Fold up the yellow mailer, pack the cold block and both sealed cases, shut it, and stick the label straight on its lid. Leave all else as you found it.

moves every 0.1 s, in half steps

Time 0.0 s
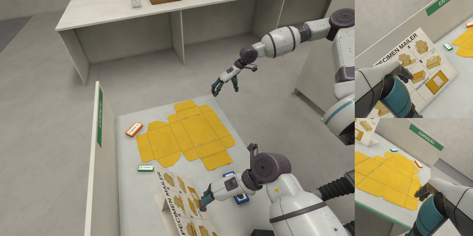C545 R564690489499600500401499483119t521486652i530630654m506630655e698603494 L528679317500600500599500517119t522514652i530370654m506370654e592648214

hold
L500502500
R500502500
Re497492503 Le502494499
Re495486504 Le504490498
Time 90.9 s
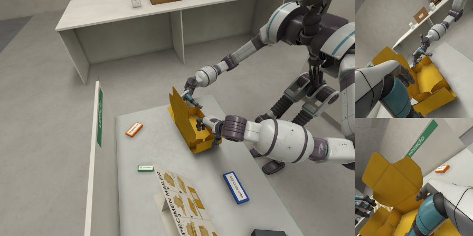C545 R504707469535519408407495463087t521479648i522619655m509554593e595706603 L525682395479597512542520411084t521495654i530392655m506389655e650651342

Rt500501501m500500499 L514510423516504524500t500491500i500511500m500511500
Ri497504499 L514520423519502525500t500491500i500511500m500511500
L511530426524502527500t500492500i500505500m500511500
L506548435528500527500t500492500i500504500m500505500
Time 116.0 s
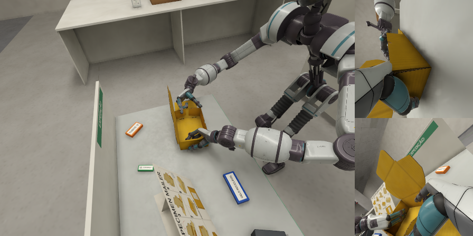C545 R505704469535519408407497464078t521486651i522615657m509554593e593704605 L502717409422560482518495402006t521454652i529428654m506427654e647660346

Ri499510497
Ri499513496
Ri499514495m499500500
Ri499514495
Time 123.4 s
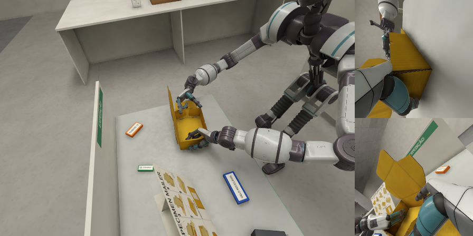C545 R505704469535519408407497464080t521486651i522619656m508555592e593704605 L503718409423562484519498402006t520455652i529429653m506428654e647660346

R500476506i500499500 L500516494498520512500t505472489i500517493m500508496e510506498
R503468523 L500504494500514506500e507498497
R503466544503498501500t500509502i499497501 L500498500503508503500t504472488i499518493m500507497
R495462573505492507500t500512502i499496500 L499496503i499518493
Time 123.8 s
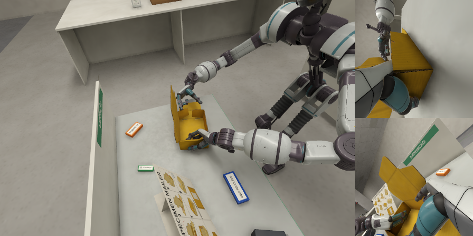C545 R505698473535520409407497463078t521487652i522617656m508555592e593700611 L502717408422562489511496401004t520453652i530430653m506429653e646656345

R489464589508484519500t500514501i499493499 L502498504m500509496
R483484570514472535500t500512500i499494498 Lt505473489i500517493
R481502538522462549500t500511500i500494499 Lt505479492i500512495m501506497
R479514517524456555500t500511500i500493498 Lt505480493m501506498
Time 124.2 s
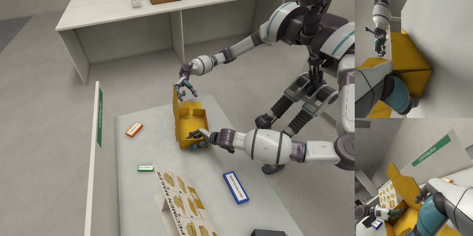C545 R503694488543537418417481448057t521504653i521609654m508555592e591696613 L503717409421560490509496401004t520454652i529430653m505429653e647657345

R481516512527456556500t501510497i501491493e436472465 L503504497500498500500t505477491i500514494m501507497
R486516512527456556500t501511490i502490487e436466470 L512502497500494500500t504479492i500512495m500506497
R484512515527456556500t502510484i503491484e439462473 L523500497500492500500t505477491i500514495m500507497
R488516513525456557500t502508483i501497492e446464472 L527500498501490502500t505475490i500515494m500508497e520482485
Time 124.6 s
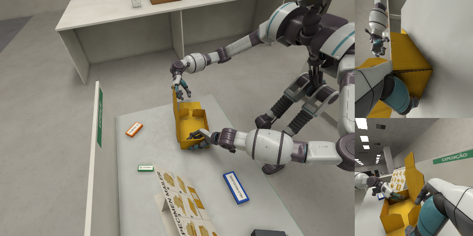C545 R499698491544567440447466422035t523519644i523595641m508555592e579690606 L504717408422561487513496401004t520454652i529430653m506429653e648656344

R487516512525456557500t501504490i501497494 L526502496501490502500t504481493i500511496m500506498e521484487
R489516511527456556500 L526502496501490502500e521494489
R489518511526458554500t500501499 L527502498500490500500e525506492
R490524513526458554500t501500499i500500499 L527502498500488500500t505480493i500512496e528514495
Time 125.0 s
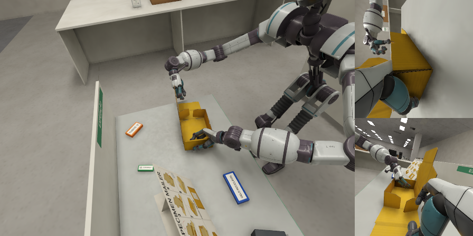C545 R496703495527590465487467406029t524523634i524592636m508555592e570683602 L510717407423560482520496402004t520454652i529430654m505428653e653654342

R487536510526460552500 L526500496500488500500t505477491i500514494m501507497
R477564503521468541500t500500499 L526502496501490502500t505474489i500516493m501508496
R473582498513480527500 L526502494501490502500t505476491i500514494m501507497
R481556497507490512500 L524502497500490500500t504480493i500511496m500506498
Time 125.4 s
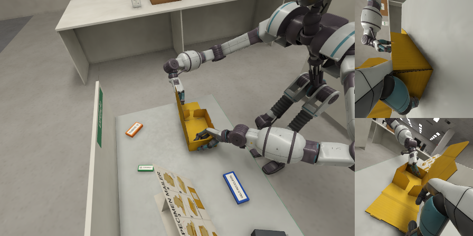C545 R492715496505598481517481403029t524524633i524592635m508555592e567682598 L515717406424561476528497404004t520454652i529430653m506429653e659658341

R492520501 L520500496500490500500t505478492i500512495
L513500499t505477491i500514495m500507497
L506500500t504481493i500511496m500506497
hold
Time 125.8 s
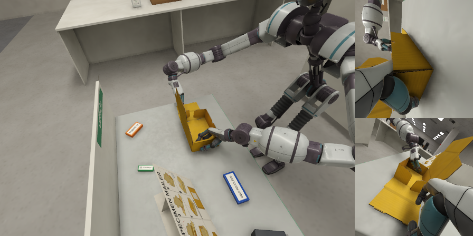C545 R490717496503598483518483403029t524524633i524592635m508555592e567682597 L518717406425561473532496405004t521454652i530430654m506429653e662661341

hold
hold
hold
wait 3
R503500501
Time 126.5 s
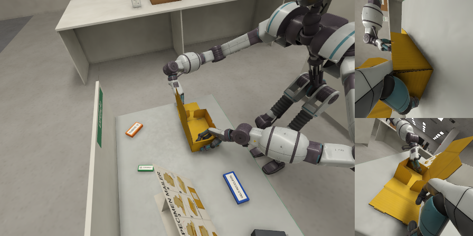C545 R490717496504598483518483403029t524524633i524592635m508555592e567682597 L518717406425561473532496405004t521454652i530430654m505429653e662661341

R503498501
R503498501
hold
hold
hold
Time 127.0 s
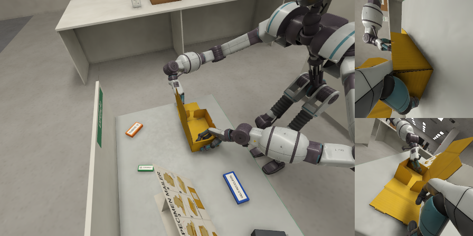C545 R491717497504598483518483403029t524524633i524592635m508555592e567682598 L518717406425561473532496405004t521454652i530430654m505429653e662661341

R523456476500508500500 L502510499t504485495i499509496m501504498
R545416447499514503500 L503518501t504488497i499507498m501503499
R550404415496516512500 L503516501t504490497i499506498
R538430396495512519500 Li499505498
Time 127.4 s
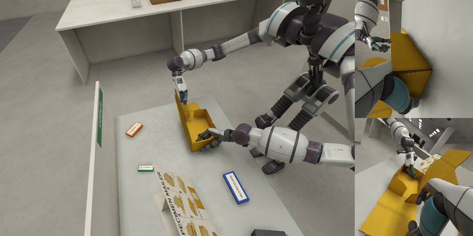C545 R497704488499598482511483402029t524524633i524592635m508555592e567681599 L518718406426562473532497405005t521455653i530430654m506428654e662661342

R519458378492506529500e483510457
R507482374492502533500e485518448 Lm500503499
R503526406493500526500e498528458 Lt504491497i500504499
R502560445493498516500 Lm500502499
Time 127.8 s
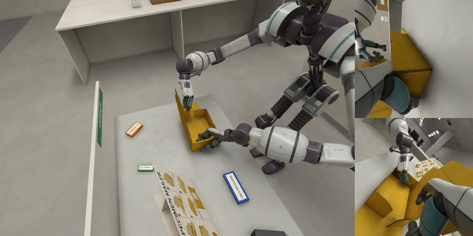C545 R500699464480596479512481403029t524524633i524592635m508555592e564684590 L518718406426562473532497405005t521454652i529429654m506428654e662661341

R499584481 Lt504492498
R497584493497500503500 Li500504499
R498556486 Lt504492498
R503522471 Li500503499
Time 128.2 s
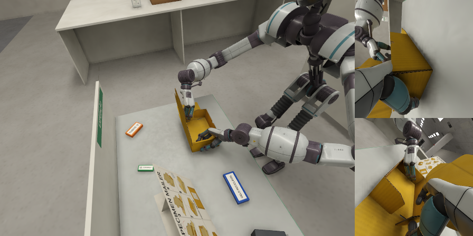C545 R500714461477595477513479403029t524524633i524592635m508555592e568690588 L518718406426562473532496405006t521455653i529430654m506428653e662661341

R508500467
R512500471
R512502476
R509502475
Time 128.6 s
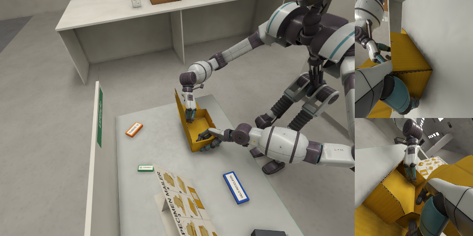C545 R502714455477594477513479403029t524524633i524592635m508555592e568691584 L518718406426562473532496405006t521455653i529429654m506428653e662661341

R507502474
R504502472
R501502471t500500501
R499498477
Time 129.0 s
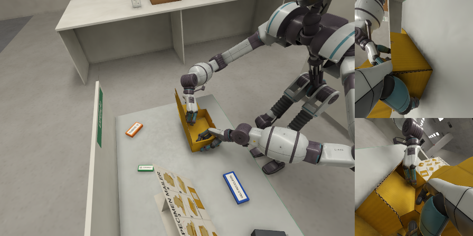C545 R503714450477594477513479403029t524523633i524592635m508555592e567692580 L518718406426562473532496405006t521455653i529429654m506428653e662661341

R497482503
R495462535
R493428542 Lm500502500
R494406533501500497500
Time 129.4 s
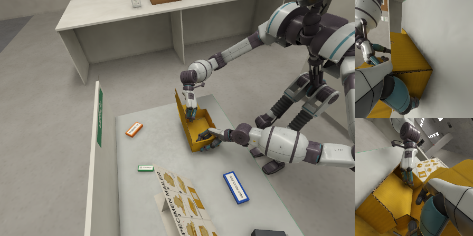C545 R503707454476594477513479403030t524523634i524592635m508555592e566689583 L518718406426562473532496405006t521455653i529429654m506428653e662661341

R493414546503500492500
R489446574504500483500
R486484605504500479500
R485508618505498474500
